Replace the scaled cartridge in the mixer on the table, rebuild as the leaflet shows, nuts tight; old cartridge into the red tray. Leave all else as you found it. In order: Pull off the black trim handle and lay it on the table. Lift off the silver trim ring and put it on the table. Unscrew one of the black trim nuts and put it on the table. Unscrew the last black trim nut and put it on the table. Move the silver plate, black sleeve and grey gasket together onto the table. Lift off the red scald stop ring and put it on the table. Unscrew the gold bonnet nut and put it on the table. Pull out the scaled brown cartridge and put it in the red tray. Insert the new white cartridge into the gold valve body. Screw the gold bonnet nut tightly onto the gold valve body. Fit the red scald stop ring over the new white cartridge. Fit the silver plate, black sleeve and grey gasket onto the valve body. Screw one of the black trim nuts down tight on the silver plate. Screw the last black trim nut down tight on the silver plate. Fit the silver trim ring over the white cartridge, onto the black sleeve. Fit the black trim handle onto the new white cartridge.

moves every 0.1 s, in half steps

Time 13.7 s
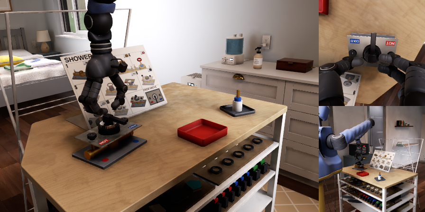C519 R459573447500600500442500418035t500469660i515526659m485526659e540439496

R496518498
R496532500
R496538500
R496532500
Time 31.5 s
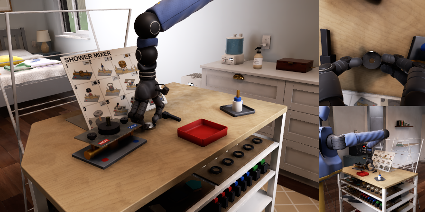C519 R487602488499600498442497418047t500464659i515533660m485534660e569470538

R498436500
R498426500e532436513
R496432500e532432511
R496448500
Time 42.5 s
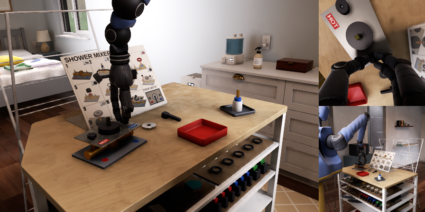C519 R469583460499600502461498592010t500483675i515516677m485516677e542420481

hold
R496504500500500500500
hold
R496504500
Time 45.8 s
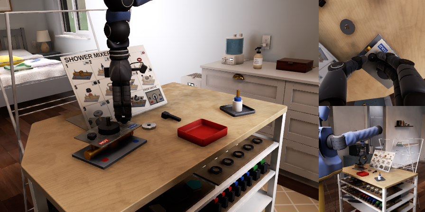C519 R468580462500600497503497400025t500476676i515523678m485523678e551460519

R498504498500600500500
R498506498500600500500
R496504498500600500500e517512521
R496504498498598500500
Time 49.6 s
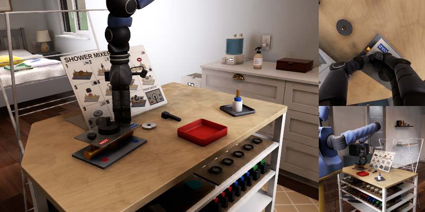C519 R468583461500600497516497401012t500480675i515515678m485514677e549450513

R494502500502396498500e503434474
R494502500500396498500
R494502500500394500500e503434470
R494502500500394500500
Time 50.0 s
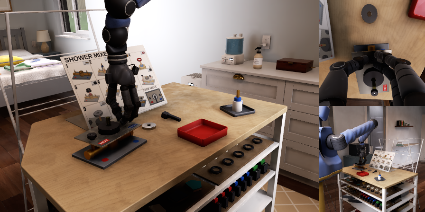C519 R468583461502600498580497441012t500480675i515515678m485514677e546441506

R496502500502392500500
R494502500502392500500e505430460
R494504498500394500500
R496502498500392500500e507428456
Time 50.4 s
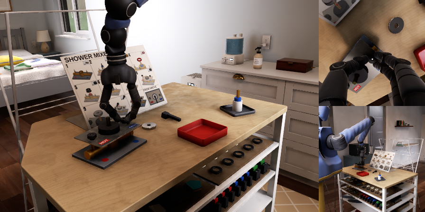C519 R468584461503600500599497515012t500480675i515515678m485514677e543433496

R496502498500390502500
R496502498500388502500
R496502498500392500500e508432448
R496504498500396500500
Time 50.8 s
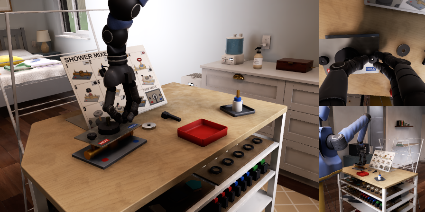C519 R468583461502600502558498582012t500480675i515515678m485514677e541424485

R496502498500398500500e515450474
R498502498500402500500e520464499
R498504500500402500500e522466505
R498504500500402500500i500488495m500491497e522468507
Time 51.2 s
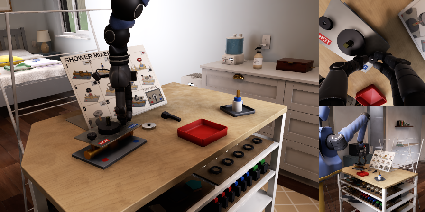C519 R469583461500600502488498599012t500480675i515515678m485514677e541421482

R496502498500420500500e520470507
R496504498500458500500
hold
hold
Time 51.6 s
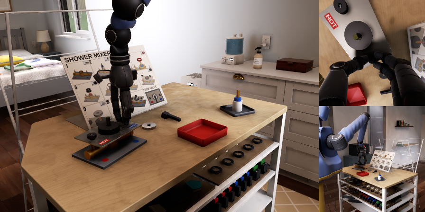C519 R469583461499600502461497592012t500480675i515515678m485514678e542421482

Rt500509497i500491497m500493498e520478513
R496502498500506500500t500504499i500496499m500497499e521484523
R496498498500514500500t500499500i500501500m500501500e525488535
R496494498500520500500t500498500i500502500m500502500e527494543
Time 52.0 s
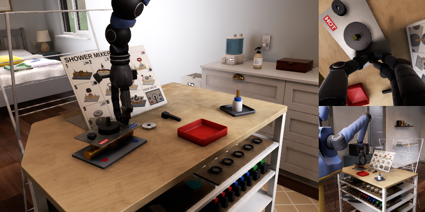C519 R469583461499600502467497594015t500479676i515516678m485516678e543423486

R496490498500528500500t500497500i500503500m500503500
R496488500500540500500t500496500i500503500m500503500
R494494500500566498500t500498500i500505500m500505500
R494502500498592498500i500505500m500506500
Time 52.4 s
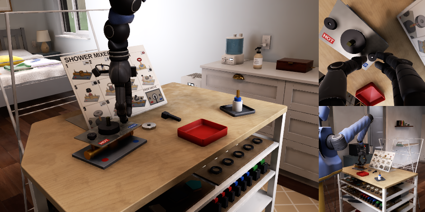C519 R468580460500600502505498600022t500476676i515520678m485520678e544426492

R494506500498604500500
R494504502500606500500t500500501
R494504500500606498500e517514537
R494504500500606498500
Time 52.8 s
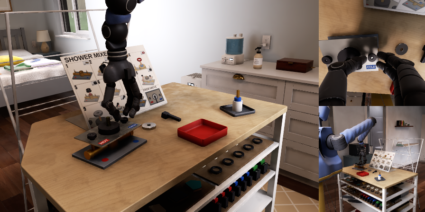C519 R468580461502600501574498568025t500476677i515523678m485523678e545435501

R496504500500604500500
R496506500500604500500
R496504502500604500500e523514539
R496506502500604498500
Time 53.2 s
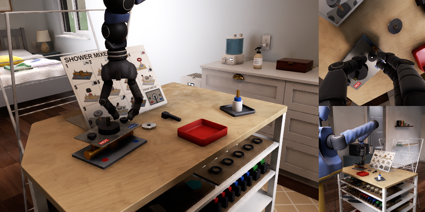C519 R468580461502600499600498497025t500476677i515523678m485523678e547444508

R496504502500604498500
R496506500500606498500
R496504500500604500500e525516537
R498504502500600500500
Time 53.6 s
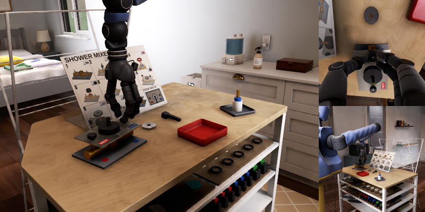C519 R468580462501600498570498429025t500476677i515523678m485523678e549452514

R500504500500600500500
R498506500500600500500
R496504500500600498500e521516529
R498504498498600498500
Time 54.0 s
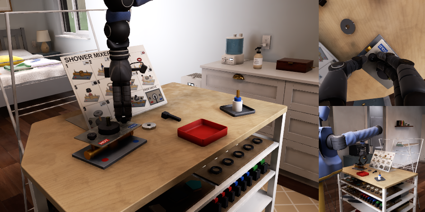C519 R468580462500600497504497400025t500476677i515523678m485523678e551460519

R498504498500598500500e521514527
R498506500500600500500
R498504498500600500500e519510523
R498506498498600500500
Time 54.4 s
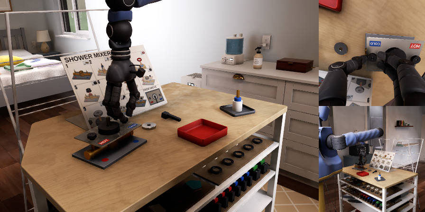C519 R469580461498600498436497423025t500476677i515523678m485523678e552467522

R496504498500600500500
R496504498500600498500e513512516
R496504498500598498500
R496504498500600500500
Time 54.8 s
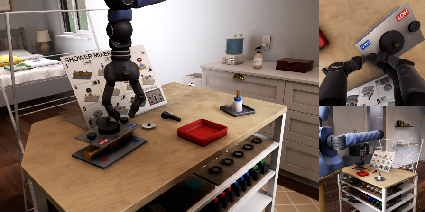C519 R469580461497600500401497485025t500476677i515523678m485523678e553473523

R498510496500592500500e510502510
R496518498500568500500e506466502
R496524498500542500500e504452498
R496516498500518500500e510466506
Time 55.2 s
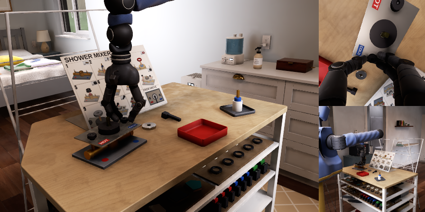C519 R469583461497600501404497529025t500476677i515523678m485523678e552471522

Re514480512
hold
hold
Rt500506500i500495500m500495500
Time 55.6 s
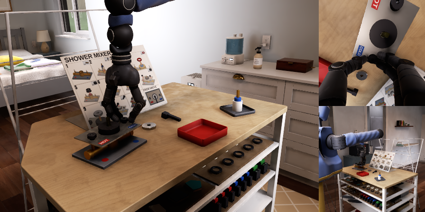C519 R469583461497600501405497530025t500476677i515523678m485523678e552471522

R496504500e512472508
Rt500506500i500495500m500495500e510468506
Rt500500499i500495500m500495500
R494504500i500494500m500495500
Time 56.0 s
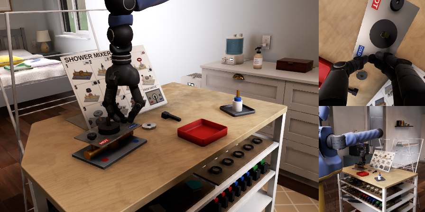C519 R469583461497600501404497529016t500479677i515518679m485518678e551469521

Rt500500499i500500499m500495500
Rt500504499i500498499m500499499
Rt500511497i500495498m500496498
Rt500513496i500492497m500495497
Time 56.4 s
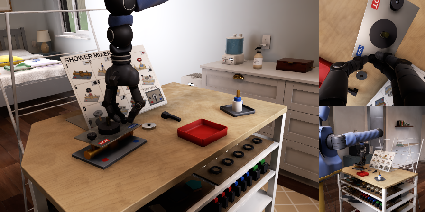C519 R469583461497600501404497529014t500480677i515517678m485516678e551469521

Rm500494497
R494504500500486500500t500512495i500491496m500493497e512464506
R494504500500452500500t500513495i500490496m500492497e512446502
R496502500500420500500t500515494i500489496m500492497
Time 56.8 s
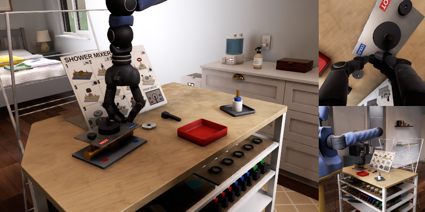C519 R469583461497600500400497507012t500481676i515516677m485515677e551465520

R496502502500406500500e514446502
R496504502500402498500
R496502502500404500500
R496502500500408500500e514466506
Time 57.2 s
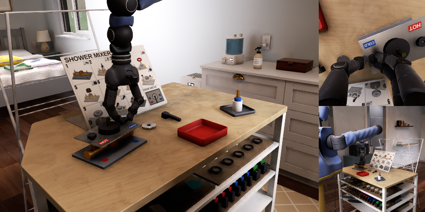C519 R469583462497600498419497441012t500481676i515517678m485515677e551459519

R496504500500410500500
R494504500500406500500
R496502500500400500500
R496504500502398500500e504444486
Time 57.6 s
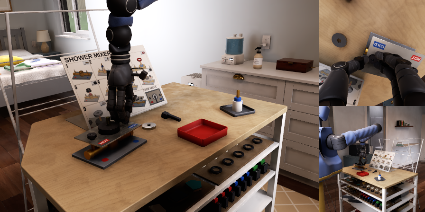C519 R468583462499600497477497403012t500481676i515517678m485515677e550455517

R494504500502398500500
R496502498502398498500e503438478
R496504498500398498500e501438474
R496504498500396500500
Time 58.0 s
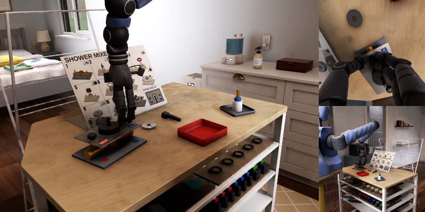C519 R468583461501600497550497413012t500481676i515516678m485515677e547446510

R496502498500394500500e503436472
R496504500502394500500
R496504498502392500500e503430462
R496504498500392500500
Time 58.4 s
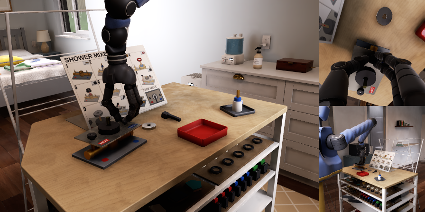C519 R468583461502600499597498475012t500481676i515516678m485515677e545437501

R498504498500392500500
R498502500500394500500e505430456
R498504500502392500500
R498504498502388500500
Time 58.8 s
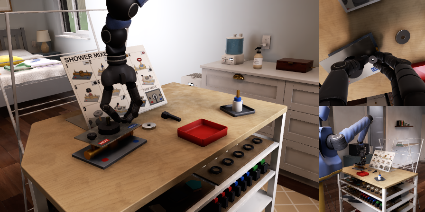C519 R468583461502600501586498551012t500481676i515516678m485515677e542428491

R498504500500390500500
R498504500500392500500
R498504500500396500500e513446468
R498504500500398500500e517456485
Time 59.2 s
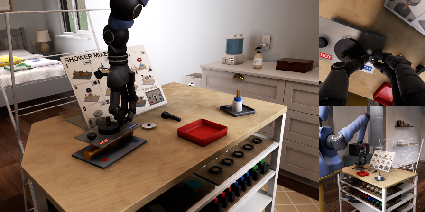C519 R468583460501600502524498597012t500481676i515516678m485515677e541422482

R498504502500402500500e520466501
R498504502500402500500e522468507
R496504502500420500500e520470507
R496504500500458500500
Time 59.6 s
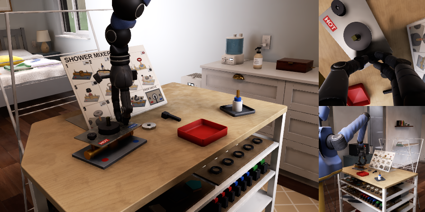C519 R469583460499600502463498593012t500481676i515516678m485515677e542421482

hold
hold
R494504500500502500500t500510496i500492497m500495498e518480513
R494502500500506500500t500504499i500497499m500498500e521484523
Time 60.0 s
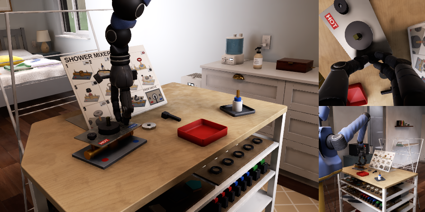C519 R469583460499600502462498592012t500481676i515516678m485515677e542421483

R494498500500512500500t500499500i500501500m500501500e525490535
R494494500500520500500t500498500i500502500m500502500e525494541
R494490500500530500500t500497500i500504500m500503500
R496488500500540500500t500497500i500504500m500504500
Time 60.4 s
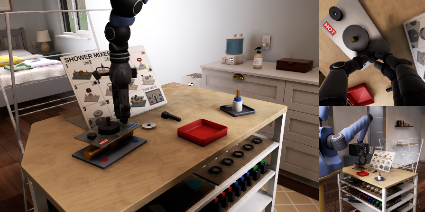C519 R468581461499600502478498598018t500478677i515519678m485517678e544425490

R496494498500566498500i500504500
R494500498500590498500i500503500m500504500
R494506500500602500500m500503500
R494506502500604500500i500502500m500503500
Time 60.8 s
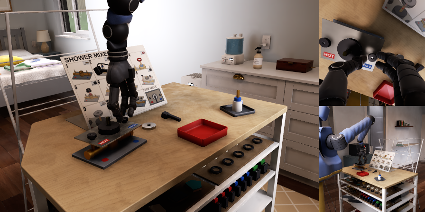C519 R468580461501600502542498591024t500476677i515522678m485522678e545430497

R496504502500604498500
R494504500500606498500e519516539
R494504500500606500500
R496506500500604500500
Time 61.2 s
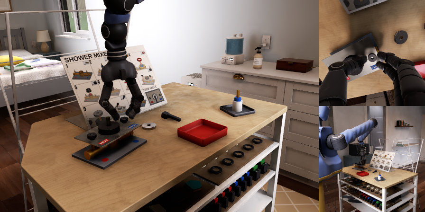C519 R468580461502600501594498535025t500476677i515524678m485523678e546439504

R496504502500604500500e523518541
R496504502500604498500
R496504502500604498500
R498506500500604500500e525520539
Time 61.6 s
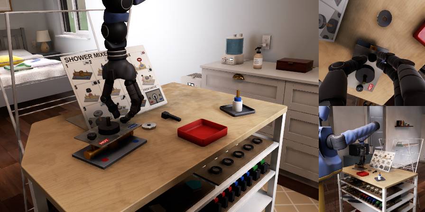C519 R468580461502600499592497460025t500476677i515524678m485523678e548448511

R498506500500602500500
R498504500500602500500
R498504500500600498500e523516533
R498504502500600498500
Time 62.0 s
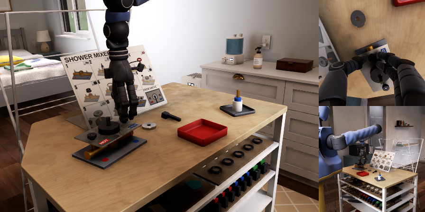C519 R468580462501600498540497408025t500476677i515524678m485523678e550456517

R496504500500600500500
R498506498500600500500e523518531
R498506500498600500500
R498504500498600500500e521516527
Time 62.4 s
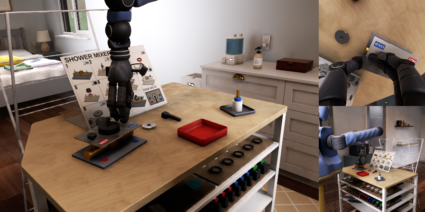C519 R469580462499600497468497405025t500476677i515524678m485523678e552464521

R498504498500600498500
R496504496500598500500e515512519
R498506498500600500500
R498504498500600500500e515512519
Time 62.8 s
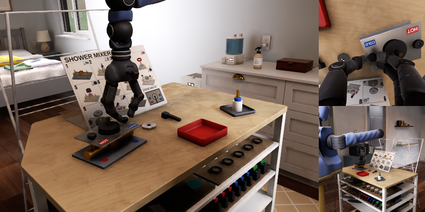C519 R469580461497600499413497451025t500476677i515524678m485523678e553470523

R498504498500600498500
R496504498500600500500e510506510
R496510498500592500500e512498512
R496518498500568500500e508470504
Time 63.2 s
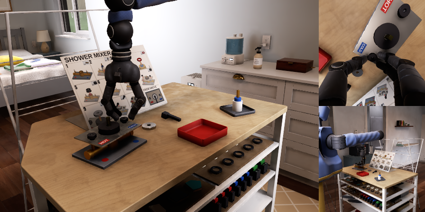C519 R469581461497600500402497518025t500476677i515524678m485523678e553475523

R496522498500542500500e504454498
R496518498500518500500e508466504
hold
hold
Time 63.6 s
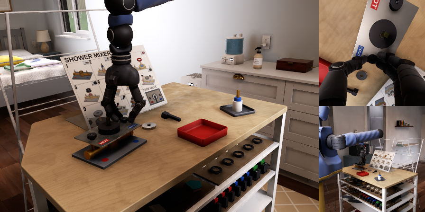C519 R469583461497600501405497530025t500476677i515524678m485523678e552471522

hold
hold
Rt500503499i500498500m500498500
Rt500506499i500496500m500496500e512476508
Rt500505500i500496500e510470506
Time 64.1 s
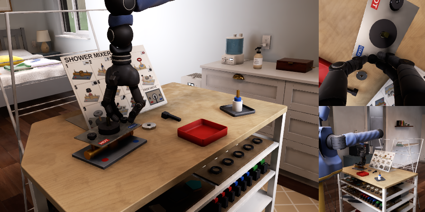C519 R469583461497600501405497530022t500478676i515522678m485522678e552470522

Rt500499500i500496500m500496500
Rt500498500i500496500m500496500
Ri500496500m500496500
Ri500495500m500496500
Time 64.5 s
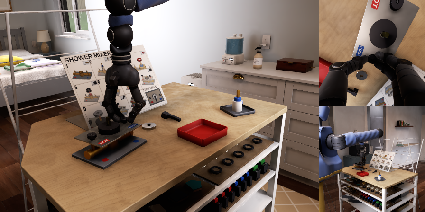C519 R469583461497600501405497530018t500477677i515518678m485517678e551469521

Ri500501500m500496500
Ri500501500m500495500
Rt500504499i500496499m500498499
Rt500509497i500492497m500495497
Rt500507498i500493498m500496498
R496504498500498498500t500507498m500495498e512476508
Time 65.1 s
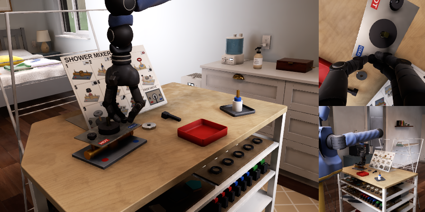C519 R469583461497600501405497530014t500479676i515517678m485514677e551469521

R496502498500470498500t500508497i500493498m500495498e510454502
R496502500500432500500i500492498m500494498e512444502
R496502500500410500500t500509497i500492497
R498502500500404500500t500511496i500491496m500492497e514448502
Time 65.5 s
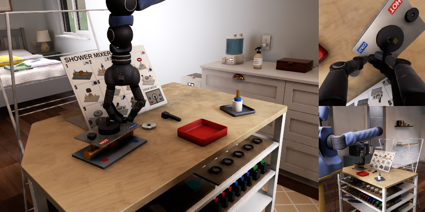C519 R469583461497600500401497489013t500479676i515516678m485514677e551463520

R498502500500404500500t500512495i500490496m500491497
R496502500500406498500t500512495i500489496m500491496
R496502500500410498500e512468504
R496502500500410500500
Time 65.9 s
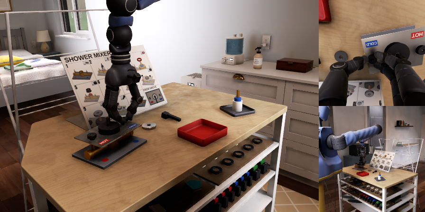C519 R469583461498600498430497429012t500480676i515516678m485514677e551458518

R496502500500404500500
R496502500500398500500e506442488
R496502500500398500500
R496502500502398500500
